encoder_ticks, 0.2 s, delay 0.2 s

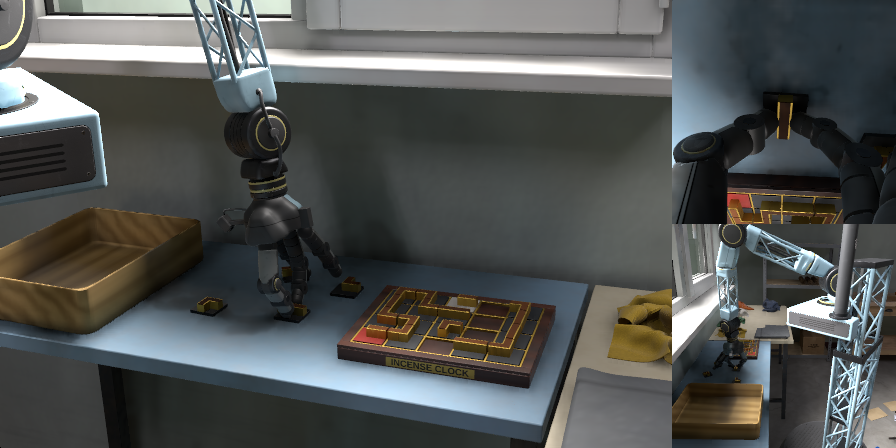R joints -42 62 -14 116 29 5 -30, 537 212 30, 7 -16 -98, 81 58 -3, 10, tips 0 -18 176, 30 119 162, 0 15 177, -30 119 162. Torso joints 692. Camera -61 -992 624, 47 82 -33, 86 -51 -3
1572,2751,1889,3372,2377,2105,1711,10,0,-18,176,30,119,162,0,15,177,-30,119,162,692

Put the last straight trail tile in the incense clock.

1568,2735,1883,3381,2374,2114,1711,0,0,-8,172,30,110,169,0,2,172,-30,107,170,692
